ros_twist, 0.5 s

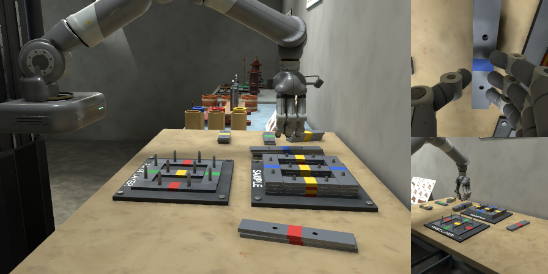R 738 140 91, 0 0 -100, 12 -99 0, 21, tips 0 -23 176, 30 21 178, 0 21 178, -30 21 178. Base. Camera 633 -977 334, -13 96 -24, 99 13 -1

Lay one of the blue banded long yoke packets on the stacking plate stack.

twist: {linear: {x: 0.014, y: -0.019, z: -0.069}, angular: {x: 0.00, y: 0.00, z: 0.00}}
gripper: {position: 0.021}
thumb: {thumb_x: 0.000, thumb_y: 0.000, thumb_z: 0.000}
index: {index_x: 0.000, index_y: 0.000, index_z: 0.000}
middle: {middle_x: 0.000, middle_y: 0.000, middle_z: 0.000}
ring: {ring_x: 0.000, ring_y: 0.000, ring_z: 0.000}
cmd_vel: {linear: {x: 0.000, y: 0.000}, angular: {z: 0.000}}
